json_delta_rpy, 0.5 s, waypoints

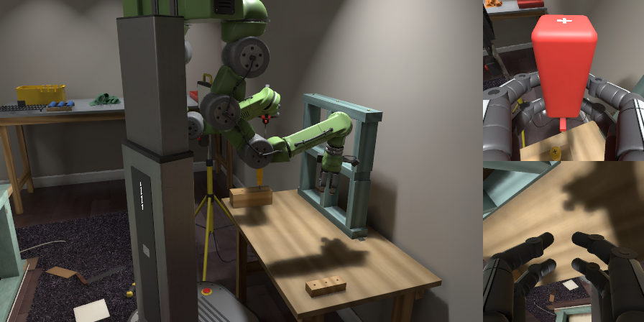R 417 -267 227, 8 19 -98, -75 -64 -19, 20, tips 19 -19 147, 18 18 147, -18 18 146, -18 -18 146. L 501 152 434, 63 69 -36, 74 -68 -3, 35, tips 18 25 146, 18 -26 146, -18 -26 146, -18 25 146. Base. Camera -623 -1039 743, 60 73 -31, 77 -64 1

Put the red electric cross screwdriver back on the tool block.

{"right": {"position": {"x": -0.1, "y": -0.1, "z": 0.0}, "thumb": {"thumb_x": 0.0, "thumb_y": 0.0, "thumb_z": -0.1}, "index": {"index_x": 0.0, "index_y": 0.5, "index_z": 0.0}, "middle": {"middle_x": 0.0, "middle_y": 0.1, "middle_z": 0.0}, "ring": {"ring_x": 0.0, "ring_y": -0.1, "ring_z": 0.0}}, "left": {"position": {"x": -95.6, "y": 35.4, "z": -167.9}, "rotation": {"roll": -0.4, "pitch": -0.9, "yaw": 15.6}, "grip": 0.16, "thumb": {"thumb_x": -0.4, "thumb_y": -29.9, "thumb_z": -13.9}, "index": {"index_x": 0.0, "index_y": 39.3, "index_z": -18.5}, "middle": {"middle_x": 0.0, "middle_y": 38.1, "middle_z": -17.7}, "ring": {"ring_x": 0.0, "ring_y": -41.0, "ring_z": -21.5}}, "base": {"forward": 0.2, "left": 0.0, "turn_left": 0.0}}
